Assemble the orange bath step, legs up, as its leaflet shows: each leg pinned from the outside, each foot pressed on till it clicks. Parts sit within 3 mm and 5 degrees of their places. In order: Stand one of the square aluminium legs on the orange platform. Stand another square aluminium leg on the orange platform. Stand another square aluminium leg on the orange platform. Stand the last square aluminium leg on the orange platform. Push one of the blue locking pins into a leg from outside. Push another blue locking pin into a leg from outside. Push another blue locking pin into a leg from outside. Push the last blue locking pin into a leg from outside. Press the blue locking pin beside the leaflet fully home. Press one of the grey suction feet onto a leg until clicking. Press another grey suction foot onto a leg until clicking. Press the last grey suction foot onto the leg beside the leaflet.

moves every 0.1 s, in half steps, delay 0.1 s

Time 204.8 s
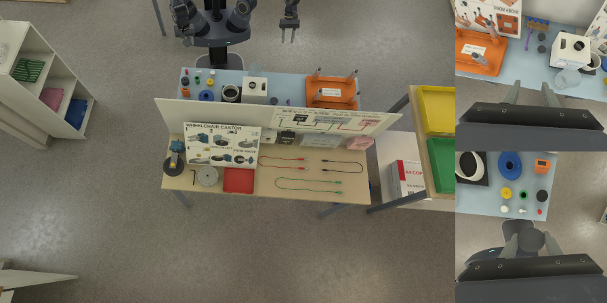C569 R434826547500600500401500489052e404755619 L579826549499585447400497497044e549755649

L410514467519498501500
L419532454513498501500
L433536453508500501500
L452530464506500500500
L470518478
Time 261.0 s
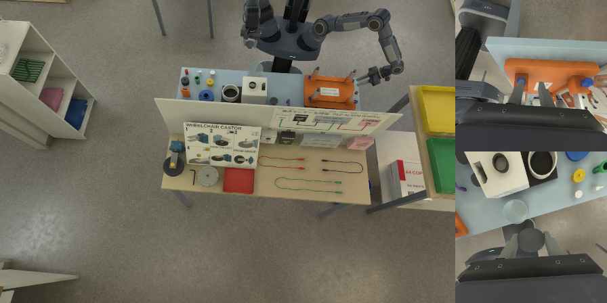C569 R529826543500600500404500529052e529755621 L706877505429571500490490401030e702786547

L503510414478500503500
L505512412478500503500
L505510412478500503500
L505510414476498503500
L497508426480498503500
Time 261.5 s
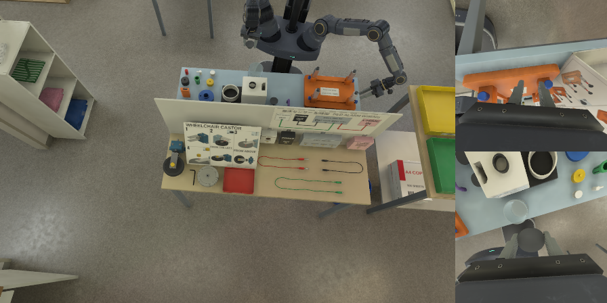C569 R529826543500600500404500529052e529755621 L708881482427567487490470405030e706798540

L486506450486498501500
L481502475492500500500
L488498492496500500500
hold
hold
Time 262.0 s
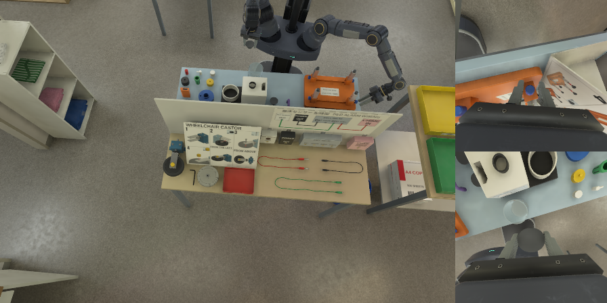C569 R529826543500600500404500529052e529755621 L705881477427566483490466406030e705801538

hold
L500498502500500500476
hold
hold
hold
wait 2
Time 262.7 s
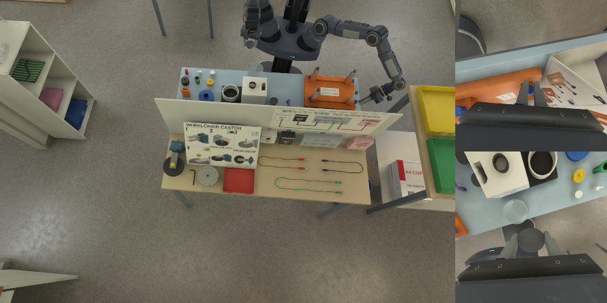C569 R529826543500600500404500529052e529755621 L705882477427566484490466406002e706802538

L496498502
L490498504
L486498505
L486496505498500500500
L490496502
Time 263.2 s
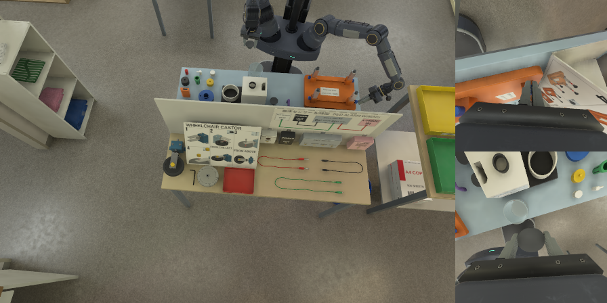C569 R529826543500600500404500529052e529755621 L703881477427566483490466407002e705800538

L490498502
L492498502
hold
hold
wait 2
L494498504
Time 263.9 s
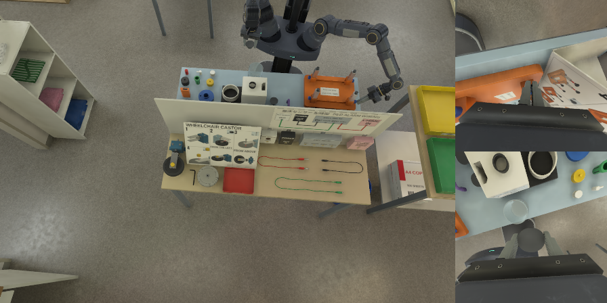C569 R529826543500600500404500529052e529755621 L702881477427566483490465407002e705799539

L490498504
L488498502
L490496502
L492496502
hold
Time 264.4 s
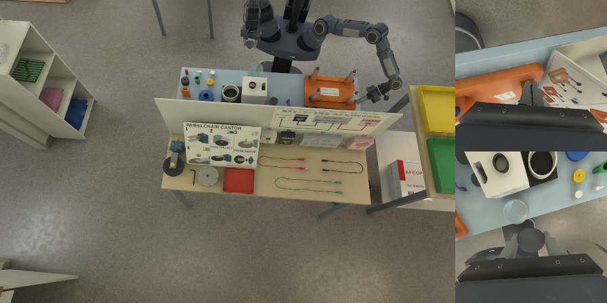C569 R529826543500600500404500529052e529755621 L701881477427566483490465407002e704798539

hold
hold
E493500
E471500
E439500
E411500
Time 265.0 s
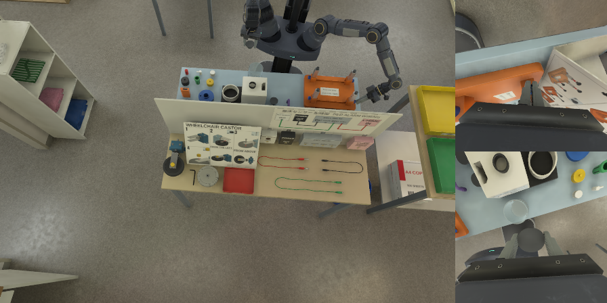C569 R529826543500600500404500529052e529755621 L700881477427566483490465407002e704798539

E399500
E409500
E437500
hold
hold
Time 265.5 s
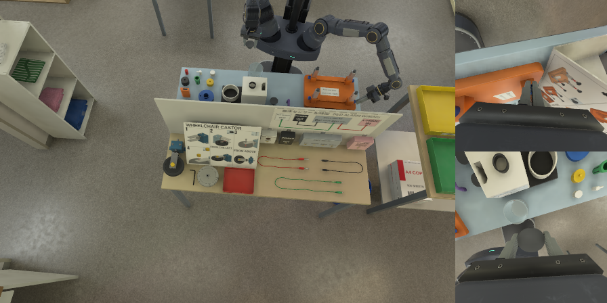C569 R529826543500600500404500529052e529755621 L700881477427566483490465407002e704798539

hold
hold
hold
hold
L511476510500502500500
L525452517499506498500
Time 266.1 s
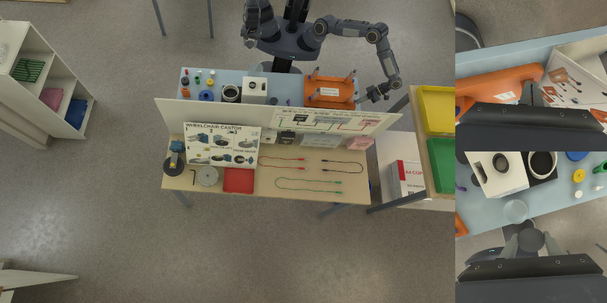C569 R529826543500600500404500529052e529755621 L701880478427566483490465407002e704797539

L521434529495516492500
L506430539490526485500
L492430543489532483500
L490430544489534483500
L491428546489534483500
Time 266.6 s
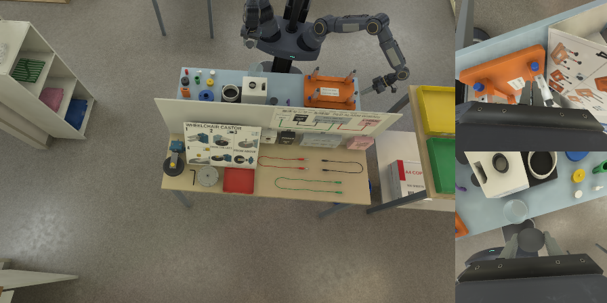C569 R529826543500600500404500529052e529755621 L703863487433574493466461415002e699784546

L493430545489534483500
L492430543489534483500
L492432540489532483500
L493432542488534484500
L492436540488534484500
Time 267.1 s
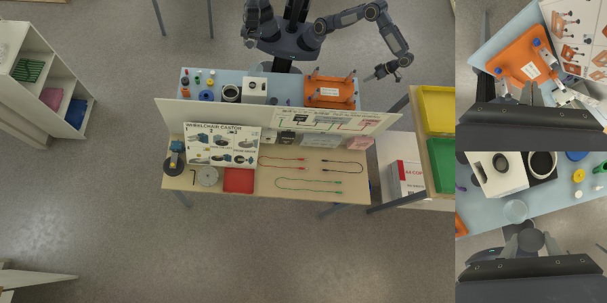C569 R529826543500600500404500529052e529755621 L701845498445583504436461434002e692771557

L491444534489532483500
L488452529489532483500
L488460522489534483500
L487468517489534483500
L486478511489534483500
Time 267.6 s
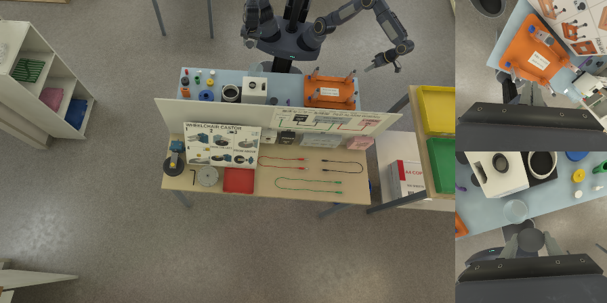C569 R529826543500600500404500529052e529755621 L698833504461591509415467460002e686763567

L483486506489534483500
L482494502489532483500
L482498497488532481500
L481498496488532481500
L479498497489534483500
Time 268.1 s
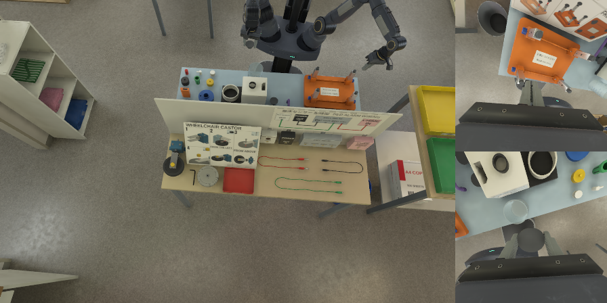C569 R529826543500600500404500529052e529755621 L693832504481598508402481493002e682760572

L482498497488532484500
L482498495488532484500
L482500495489532483500
L482500495489530483500
L483498496491526486500
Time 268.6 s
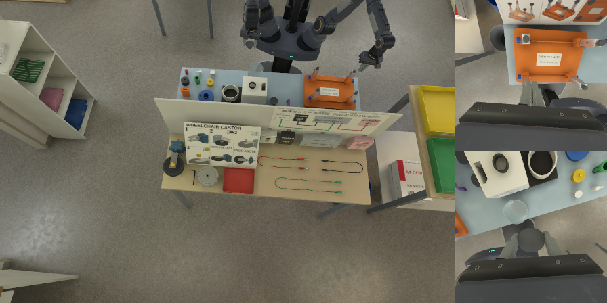C569 R529826543500600500404500529052e529755621 L689832502495600503402495520002e680758576

L489498497492520491500
L494498499
L499498503499502498500
hold
hold
hold
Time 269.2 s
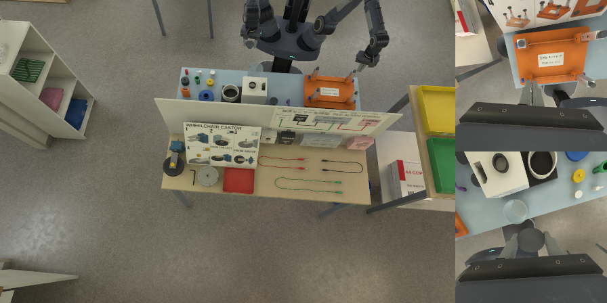C569 R529826543500600500404500529052e529755621 L688832501500600500404500529002e680758578

hold
L500500504
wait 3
B500502503
B501506512
B502512525
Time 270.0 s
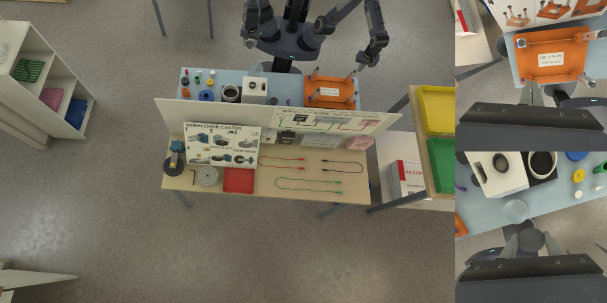C569 R529826543500600500404500528052e530755619 L689832502500600500404500528002e681758579

B502518539
B503523550
L504500503 B503528561
B503532568
B503535574
